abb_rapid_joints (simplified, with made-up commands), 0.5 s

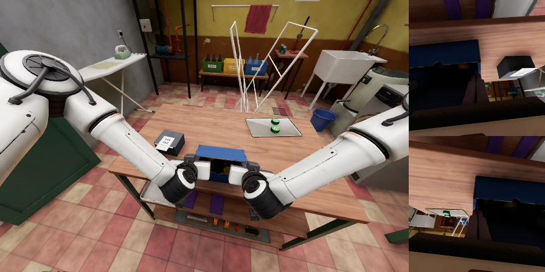R joints 102 17 -136 126 -155 81 138, 494 -114 908, 80 -4 -60, 8 100 4, 2. L joints 103 14 -135 122 -155 76 136, 504 76 910, 80 -4 -60, 2 100 -4, 2. Torso joints 393. Base. Head 6 43. Camera 152 9 1367, 73 8 -68, 11 -99 0
T_ROB_R: MoveAbsJ [102.1,17.2,-136.2,125.5,-155.2,80.6,138.0], v10, fine, tool0;
T_ROB_R: g_MoveTo 2.0;
T_ROB_L: MoveAbsJ [102.7,13.6,-135.3,122.3,-155.3,76.0,135.5], v10, fine, tool0;
T_ROB_L: g_MoveTo 2.0;
Set_torso [392.5];
Set_base [0.0,0.0,0.0];
Set_head [6.1,43.1];

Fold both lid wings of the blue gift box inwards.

T_ROB_R: MoveAbsJ [103.1,17.8,-135.6,125.7,-153.7,79.4,137.1], v10, fine, tool0;
T_ROB_R: g_MoveTo 24.0;
T_ROB_L: MoveAbsJ [102.9,14.9,-134.1,122.5,-154.6,75.2,133.8], v20, fine, tool0;
T_ROB_L: g_MoveTo 3.4;
Set_torso [391.5];
Set_base [0.1,0.0,0.0];
Set_head [6.0,43.1];
